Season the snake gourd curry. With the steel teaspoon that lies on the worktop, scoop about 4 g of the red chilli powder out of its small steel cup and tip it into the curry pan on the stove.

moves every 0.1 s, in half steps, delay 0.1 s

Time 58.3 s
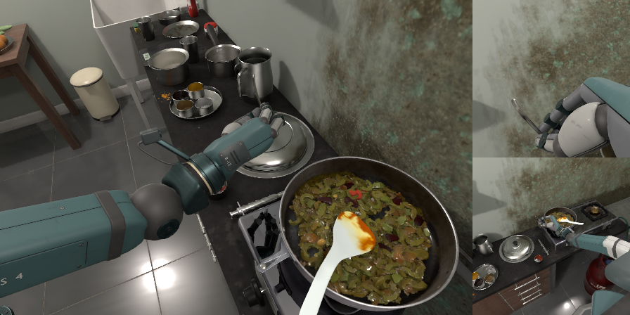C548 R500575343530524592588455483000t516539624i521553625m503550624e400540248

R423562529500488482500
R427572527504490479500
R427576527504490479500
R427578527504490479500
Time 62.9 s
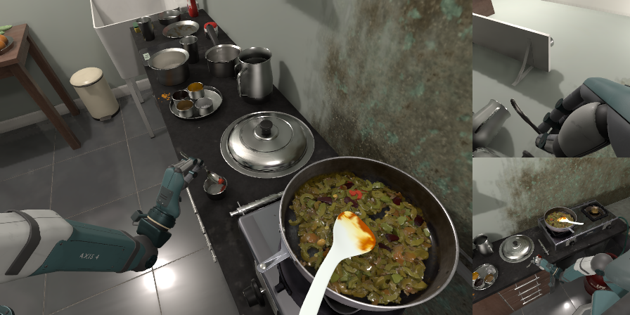C548 R461627360554529579517404524000t516539623i521553625m505551624e408560277

R506474499492504497500
R518458496491506495500
R533440492491508495500
R545428489494510497500
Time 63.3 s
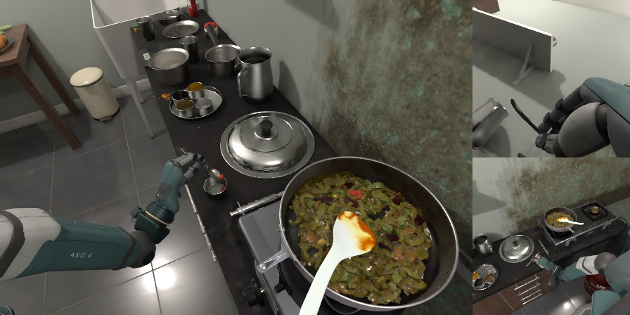C548 R464621360558532575515405529000t516539623i521553625m505551624e405554271

R552418482496510496500
R558416479496512496500
R562416479496512496500
R562416479498512498500t500513495
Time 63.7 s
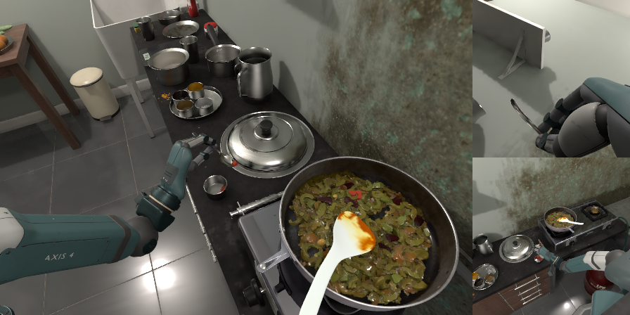C548 R476604357565533569515406531000t516539623i521553625m505551624e402547262

R562420477498512498500
R565428474498512500500
R571442474500512502500
R577458471503510506500
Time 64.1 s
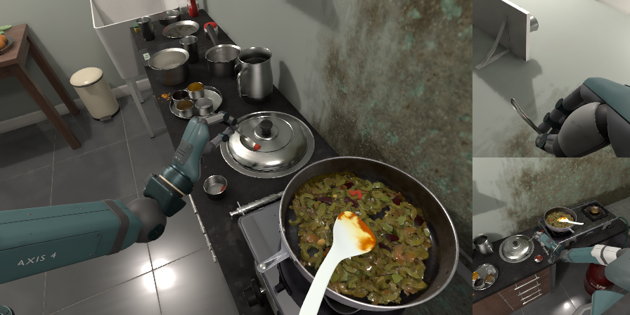C548 R488589352569534563517407532000t516539623i521553625m505551624e401544256

R583474466505510509500
R586486464508510513500
R588492464510510513500
R590494461510510513500
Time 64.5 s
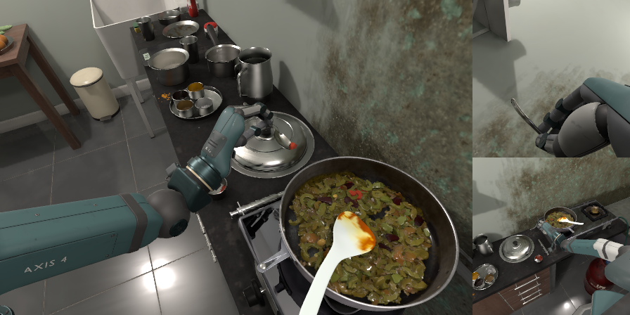C548 R507583345572537559527407526000t516539623i521553625m505551624e407546254

R588494462512510513500
R584494462512508513500
R573494465514506515500
R555490469516504518500
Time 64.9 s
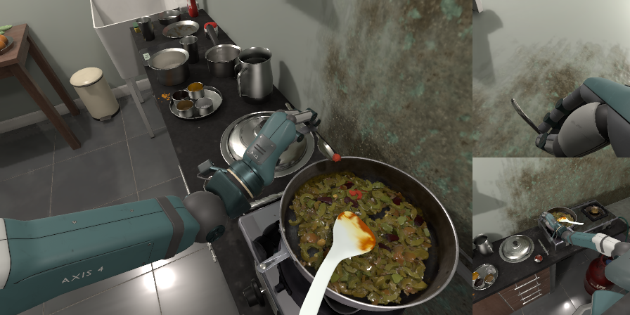C548 R523582339572539557536408518000t516539623i521553625m505551624e413549254

R535488476520500520500
R522488481523498522500
R516488484523498524500
R512488484525498523500
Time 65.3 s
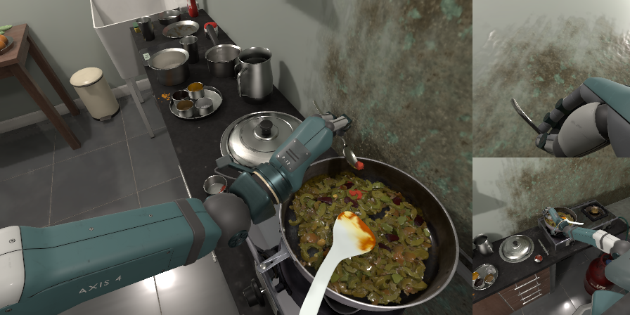C548 R532580334566541563550413504000t516539623i521553625m505551624e416550253

R510490485525498523500
R510492485525498523500
R512492482527500523500
R514492482527500521500
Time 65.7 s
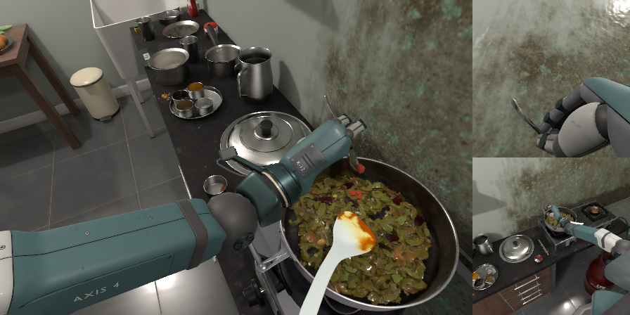C548 R534578331557539572566426489000t516539623i521553625m505551624e416550251

R514494482527500521500
R514498482527500523500
R514498482527500523500
R514500480525502523500
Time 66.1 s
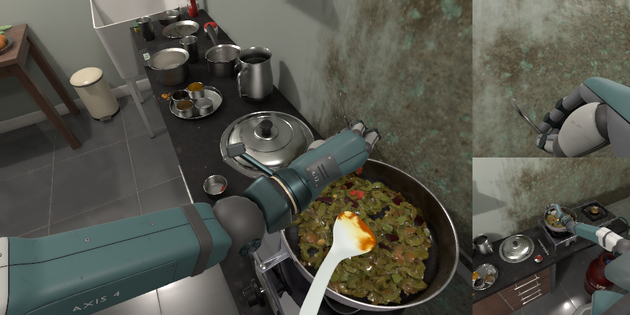C548 R537577328551534579576439477000t516539623i521553625m505551624e417550251

R516500480525502521500
R516500480527502521500
R516504480527502521500
R514506480527502521500
